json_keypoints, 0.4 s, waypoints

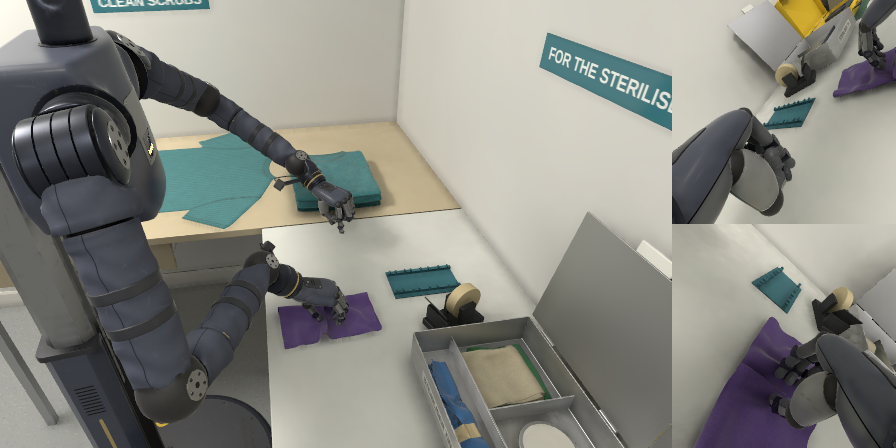R 416 -82 867, 15 0 -99, 99 -4 15, 19, tips 15 31 123, 21 65 125, 4 64 125, -12 65 122, -28 65 109. L 529 165 920, 20 -32 -93, -51 77 -38, 0, tips 21 -44 80, 18 -47 124, 6 -44 74, -10 -40 66, -22 -39 60. Base. Camera 236 -794 1611, 23 80 -56, 96 -28 -1
{"right": {"points": [397.7, -81.9, 986.0, 396.6, -81.6, 864.4, 435.1, -83.1, 870.3], "thumb": [14.9, 30.8, 123.4], "index": [21.0, 65.1, 125.3], "middle": [4.0, 64.4, 125.1], "ring": [-12.5, 64.7, 121.9], "little": [-27.7, 65.4, 109.3]}, "left": {"points": [504.0, 203.4, 1031.1, 523.4, 173.0, 916.2, 533.6, 157.5, 923.8], "thumb": [21.4, -44.1, 80.4], "index": [17.6, -46.9, 124.2], "middle": [5.9, -43.6, 74.3], "ring": [-10.3, -40.4, 66.1], "little": [-22.1, -38.7, 59.9]}, "base": [0.0, 0.0, 0.000]}

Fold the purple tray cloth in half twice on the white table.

{"right": {"points": [407.4, -82.3, 983.3, 394.9, -81.8, 861.7, 441.4, -83.5, 865.9], "thumb": [15.4, 23.7, 124.4], "index": [20.9, 65.0, 125.2], "middle": [4.0, 64.0, 125.0], "ring": [-12.5, 63.9, 121.9], "little": [-27.6, 66.1, 108.9]}, "left": {"points": [504.3, 203.3, 1031.1, 523.8, 172.9, 916.2, 533.9, 157.4, 923.8], "thumb": [21.4, -44.2, 80.5], "index": [16.9, -47.0, 124.3], "middle": [6.0, -43.6, 74.3], "ring": [-10.3, -40.4, 66.0], "little": [-21.6, -38.7, 60.3]}}
